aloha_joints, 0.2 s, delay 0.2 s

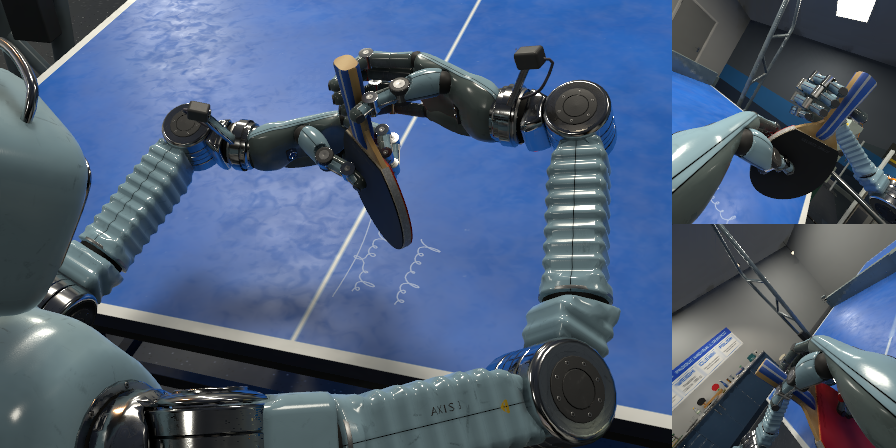R joints 58 54 -7 75 134 -78 25, 574 -135 1079, -66 74 -10, 74 67 2, 40, tips 17 62 127, 25 118 128, 7 118 127, -11 118 122, -28 121 106. L joints 63 12 -5 66 97 -72 7, 606 -129 955, -67 -69 -28, -67 72 -16, 8, tips 16 -79 126, 25 -103 127, 7 -103 127, -11 -102 122, -28 -102 106. Torso joints 254. Camera -268 -481 1613, 72 33 -61, 35 -93 -10
[1.100, 0.212, -0.092, 1.145, 1.689, -1.249, 0.120, 0.07, 0.016, -0.079, 0.126, 0.025, -0.103, 0.127, 0.007, -0.103, 0.127, -0.011, -0.102, 0.122, -0.028, -0.102, 0.106, 1.006, 0.937, -0.124, 1.310, 2.340, -1.359, 0.435, 0.37, 0.017, 0.062, 0.127, 0.025, 0.118, 0.128, 0.007, 0.118, 0.127, -0.011, 0.118, 0.122, -0.028, 0.121, 0.106, 0.254]

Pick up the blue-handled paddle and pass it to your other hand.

[1.100, 0.213, -0.092, 1.145, 1.690, -1.249, 0.120, 0.00, 0.019, -0.096, 0.118, 0.023, -0.090, 0.123, 0.006, -0.097, 0.125, -0.011, -0.099, 0.121, -0.028, -0.101, 0.106, 1.110, 0.946, -0.126, 1.047, 2.345, -1.531, 0.348, 0.66, 0.016, 0.044, 0.128, 0.025, 0.133, 0.128, 0.007, 0.133, 0.128, -0.011, 0.134, 0.122, -0.027, 0.137, 0.107, 0.254]
